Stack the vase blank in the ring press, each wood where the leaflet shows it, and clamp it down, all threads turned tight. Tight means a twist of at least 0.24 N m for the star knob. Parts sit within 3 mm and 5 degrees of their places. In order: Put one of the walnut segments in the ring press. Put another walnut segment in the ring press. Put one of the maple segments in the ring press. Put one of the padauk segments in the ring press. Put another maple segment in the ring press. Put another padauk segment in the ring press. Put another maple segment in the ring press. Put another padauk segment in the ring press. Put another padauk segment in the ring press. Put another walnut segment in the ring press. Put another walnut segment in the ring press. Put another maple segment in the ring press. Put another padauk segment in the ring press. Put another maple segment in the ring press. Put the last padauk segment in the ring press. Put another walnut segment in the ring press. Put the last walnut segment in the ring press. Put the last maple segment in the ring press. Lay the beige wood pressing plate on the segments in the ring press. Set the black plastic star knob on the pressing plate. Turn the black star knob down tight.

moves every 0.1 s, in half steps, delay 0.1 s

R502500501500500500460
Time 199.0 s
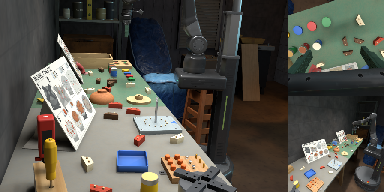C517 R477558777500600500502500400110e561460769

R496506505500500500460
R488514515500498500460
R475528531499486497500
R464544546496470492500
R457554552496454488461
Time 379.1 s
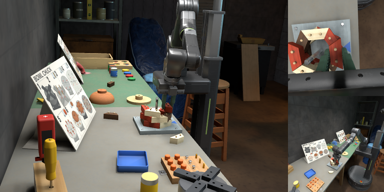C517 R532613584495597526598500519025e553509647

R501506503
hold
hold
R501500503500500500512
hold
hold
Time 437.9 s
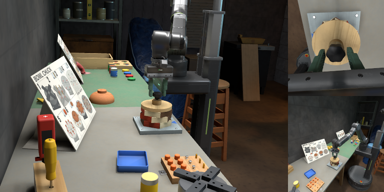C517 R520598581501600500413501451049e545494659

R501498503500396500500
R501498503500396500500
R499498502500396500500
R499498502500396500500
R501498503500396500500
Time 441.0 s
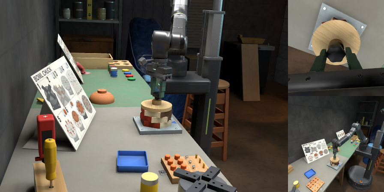C517 R520598581500600500435500576034e546494658

R501498503500500500490
R501498503500500500490
R501498503500524500490
R501498503500566500500
R499498502500596500500
R499498502500604500500
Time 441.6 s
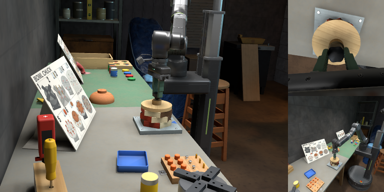C517 R520598581500600500474500596034e545494659

R499498502499604502500
R499498502499604502500
R499498502500606500500
R499498502500606500500
R499498502500604500500
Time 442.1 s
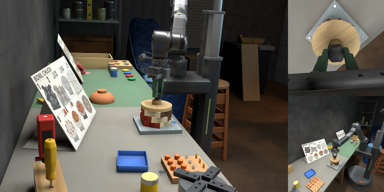C517 R520598581500600500568500574034e546494659

R499498502500604500500
R499498502500604500500
R499498502500604500500
R499498502500606500500
R499498502500606500500
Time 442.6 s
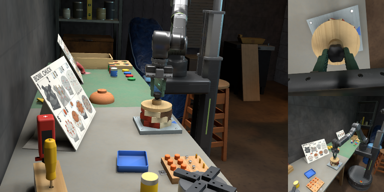C517 R520598581500600500596500472034e546494659

R499498502500604500500
R499498502500604500500
R499498502500604500500
R499498502500606500500
R498498503500606500500
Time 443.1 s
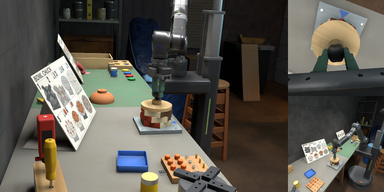C517 R520598581500600500538500407034e546494658

R498498503500604500500
R498498503500604500500
R499498502500604500500
R499498502500606500500
R499498502500606500500
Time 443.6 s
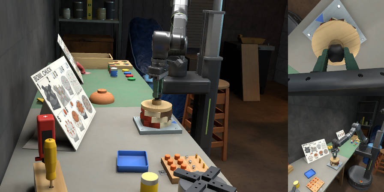C517 R520598581500600500434500425034e546494658

R498498503500604500500
R498498503500604500500
R498498503500582500500
R501498503500538500500
hold
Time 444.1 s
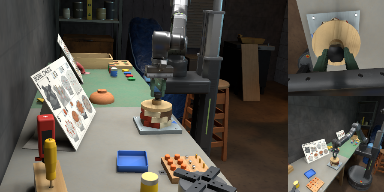C517 R520598581500600500402500482034e546494658

hold
R498498503500500500500
hold
R498498503500500500515
hold
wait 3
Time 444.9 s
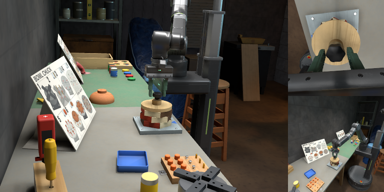C517 R520598581500600500402500482049e545494659

R502500501
R502500501500476500500
R502498501500434500500
R501498503500404500500
R501498503500396500500
R501498503500396500500
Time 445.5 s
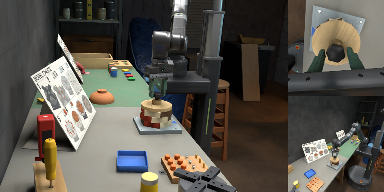C517 R520598581500600500425500434049e546494658

R499498502500396500500
R499500502500396500500
R499500502500396500500
R501498503500394500500
R501498503500394500500
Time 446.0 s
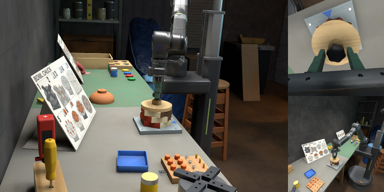C517 R520598581500600500525500403049e546494658

R501498503500396500500
R499498502500396500500
R499498502500396500500
R501498503500396500500
R501498503500396500500
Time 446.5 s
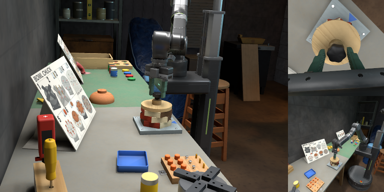C517 R520598581500600500595500469049e546494659

R502498501500396500500
R500498500500394500500
R499500502500394500500
R501500503500396500500
R501498503500396500500
